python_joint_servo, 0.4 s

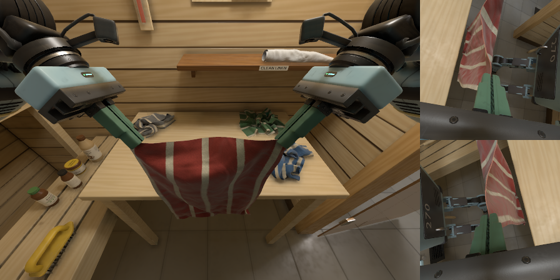R joints 114 43 -47 111 -56 98 -7, 398 -132 1101, -21 55 -81, 97 1 -25, 2. L joints 115 44 -49 111 -55 96 -7, 397 133 1101, -21 -56 -80, -97 0 26, 2. Torso joints 356. Base. Head 0 42. Camera 215 0 1263, 74 0 -67, 0 -100 0
right.servo_j([1.997, 0.751, -0.826, 1.940, -0.982, 1.706, -0.117])
right.gripper.move(0.002)
left.servo_j([2.015, 0.771, -0.854, 1.943, -0.966, 1.682, -0.123])
left.gripper.move(0.002)
torso.move(0.356)
base.move(0.000, 0.000, 0.000)
head.move(-0.002, 0.732)

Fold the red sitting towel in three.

right.servo_j([1.956, 0.686, -0.874, 1.760, -1.090, 1.737, -0.277])
right.gripper.move(0.000)
left.servo_j([1.968, 0.714, -0.897, 1.764, -1.069, 1.720, -0.286])
left.gripper.move(0.000)
head.move(-0.004, 0.732)
